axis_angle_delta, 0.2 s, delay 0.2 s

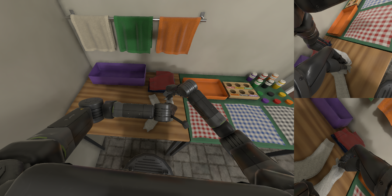R 516 -104 856, 0 1 -100, 92 38 0, 0, tips 17 38 126, 22 52 126, 7 50 127, -13 47 121, -28 49 109. L 367 -105 856, 0 0 -100, -86 51 0, 0, tips 14 -40 126, 23 -51 126, 1 -50 126, -13 -47 122, -28 -49 109. Base. Head 5 52. Camera 74 5 1418, 60 5 -80, 9 -100 0

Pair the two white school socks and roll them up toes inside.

right position: 0.0 4.5 0.4; rotation: -0.64 0.00 0.77 0.6; thumb: 0.3 4.0 -2.1; index: -0.3 -2.2 -1.0; middle: -0.2 -1.3 -0.7; ring: 0.0 0.1 0.0; little: 0.1 0.1 0.0
left position: 0.0 4.5 0.3; rotation: 0.75 0.66 -0.09 0.1; gripper: 0.0; thumb: 0.7 -4.2 -2.1; index: -0.5 2.2 -1.1; middle: 0.3 1.1 -0.5; ring: 0.0 0.0 0.0; little: 0.0 0.0 0.0
base: 0.0 0.0 0.0
